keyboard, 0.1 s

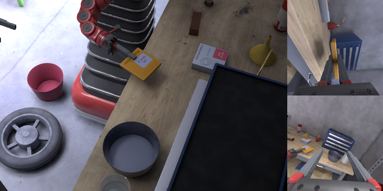R -442 1022 913, 93 9 -35, -30 -32 -90, 80. L -33 1319 1043, 78 0 -63, 0 -100 0, 14. Camera 1383, 1 84 55, 100 -1 0

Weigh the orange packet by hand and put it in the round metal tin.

L> a1 r5 s7 i1 e1 x3
